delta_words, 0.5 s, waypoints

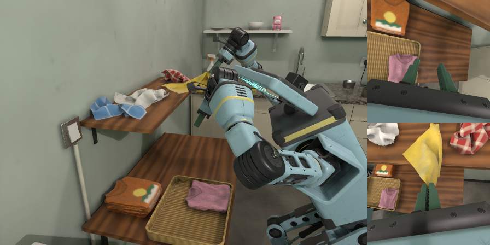R 138 233 1271, -62 79 -2, -3 0 100, 4. L 56 343 891, -33 84 44, 36 -32 88, 40. Base. Camera 1491, 0 37 93, 100 1 0

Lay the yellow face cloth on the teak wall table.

R right 10 away 4 ccw 3 close 2 L up 50 away 60 tipaway 1 cw 15 tipleft 8 B500500500
